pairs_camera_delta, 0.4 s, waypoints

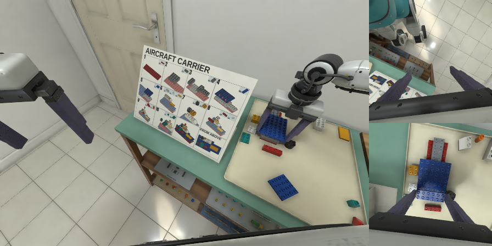R 339 35 557, 0 64 77, 88 36 -31, 95. L -274 33 304, 0 64 77, -100 7 -6, 128. Base. Camera 499, 0 -64 -77

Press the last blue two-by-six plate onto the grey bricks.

R: position x=+0 y=+9 z=+10 rotation rx=+0.1 ry=+0.0 rz=-0.1 grip=-11 | L: position x=+0 y=+0 z=+0 | base forward=+0 left=+0 turn_left=+0.0
